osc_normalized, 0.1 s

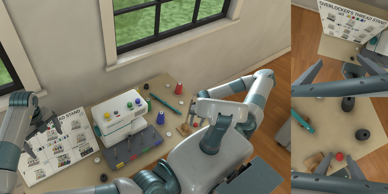R 385 -381 20, 0 0 -100, -64 -77 0, 55. L 482 479 398, 0 0 -100, 41 -91 0, 128. Base. Camera -146 424 1204, 56 -40 -72, -56 -83 3

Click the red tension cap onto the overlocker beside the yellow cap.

[0.000, 0.000, 0.000, 0.000, 0.000, 0.000, 0.15, 0.000, 0.000, 0.000, 0.000, 0.000, 0.000, -1.00, 0.000, 0.000, 0.000]
